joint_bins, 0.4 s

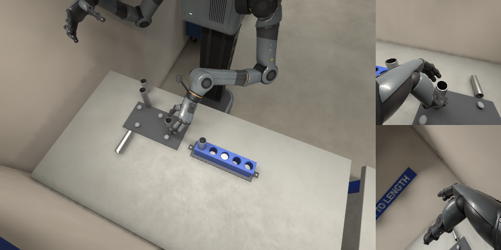R joints 2 31 40 124 -105 67 -116, 499 -304 416, 52 84 -14, 85 -53 -5, 96, tips 17 -13 122, 29 106 123, 6 107 125, -18 107 121. L joints 16 27 -38 116 -2 -66 99, 589 52 129, 34 -58 -74, -86 -51 0, 52, tips 17 -13 123, 27 -81 125, 6 -81 124, -13 -40 66. Torso joints 730. Base. Camera 885 301 906, -37 -21 -91, -45 89 -2

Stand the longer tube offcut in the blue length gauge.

128 128 128 128 128 128 128 255 128 128 128 128 128 128 128 128 128 128 128 128 128 127 125 122 126 134 132 128 128 128 128 128 129 128 128 129 128 128 128 128 128 128 128 128
